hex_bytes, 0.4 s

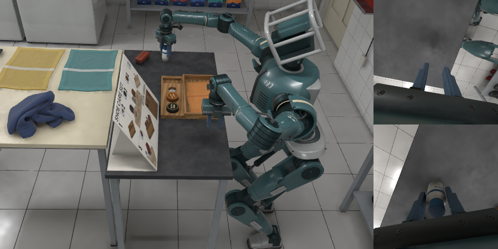R -52 1121 1789, 0 100 -2, 71 -1 -71, 41. L 166 1037 1137, 0 100 0, 100 0 5, 30. Base. Camera 1162, 4 67 74, 100 -6 0

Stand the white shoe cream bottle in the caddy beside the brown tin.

8028007FF80380B801AED800800800800800800BA6800800800
